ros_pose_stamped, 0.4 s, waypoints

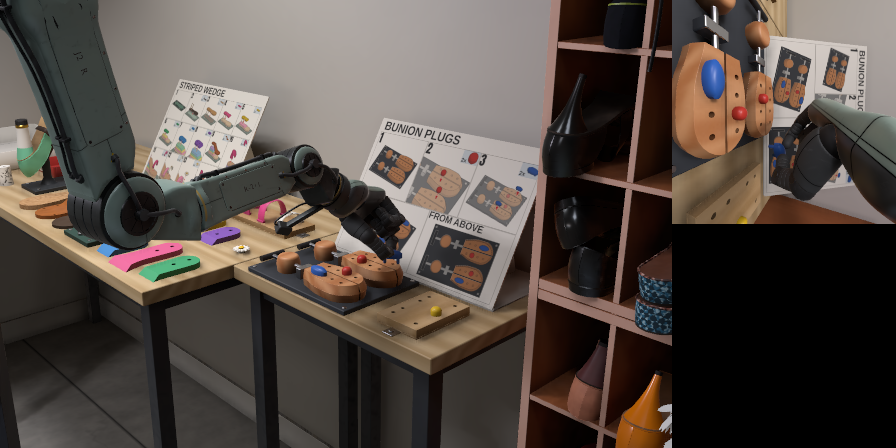R 678 -90 89, 29 -63 -72, 91 42 0, 4, tips 22 38 129, 24 69 131, 8 54 76, -14 52 67. Camera -414 -841 597, 73 60 -32, 63 -78 -1
pose: {position: {x: 0.6783, y: -0.0904, z: 0.0887}, orientation: {x: 0.497, y: 0.783, z: -0.203, w: 0.315}}
gripper: {position: 0.0043}
thumb: {thumb_x: 0.0221, thumb_y: 0.0379, thumb_z: 0.1288}
index: {index_x: 0.0243, index_y: 0.0689, index_z: 0.1307}
middle: {middle_x: 0.0085, middle_y: 0.0538, middle_z: 0.0761}
ring: {ring_x: -0.0140, ring_y: 0.0518, ring_z: 0.0675}

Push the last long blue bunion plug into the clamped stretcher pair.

pose: {position: {x: 0.7017, y: -0.0710, z: 0.0903}, orientation: {x: 0.617, y: 0.691, z: -0.252, w: 0.280}}
gripper: {position: 0.0000}
thumb: {thumb_x: 0.0225, thumb_y: 0.0439, thumb_z: 0.1258}
index: {index_x: 0.0254, index_y: 0.0629, index_z: 0.1276}
middle: {middle_x: 0.0084, middle_y: 0.0539, middle_z: 0.0768}
ring: {ring_x: -0.0139, ring_y: 0.0513, ring_z: 0.0681}
